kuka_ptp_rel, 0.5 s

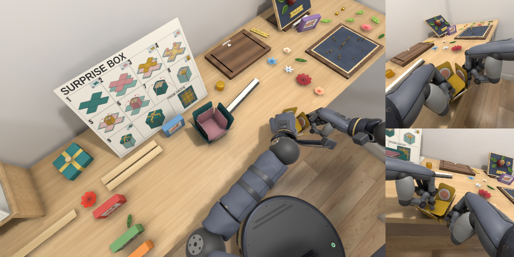R joints 52 59 -89 133 3 -61 110, 444 -124 12, 20 40 -89, 98 -13 16, 0, tips 21 44 80, 17 47 124, 6 44 74, -10 40 66, -22 38 60. L joints 46 29 -70 111 35 -50 56, 463 -72 21, -8 -44 -89, -86 48 -16, 0, tips 21 -44 80, 18 -46 124, 6 -43 75, -10 -40 66, -23 -39 60. Torso joints 637. Base. Camera 361 328 653, 39 -14 -91, -45 -89 -6

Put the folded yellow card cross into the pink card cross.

R: PTP_REL {A1 0.00, A2 -0.02, A3 0.00, A4 0.02, A5 -0.01, A6 -0.05, A7 0.00}
L: PTP_REL {A1 1.53, A2 1.31, A3 0.97, A4 1.66, A5 2.41, A6 -1.27, A7 -0.31}
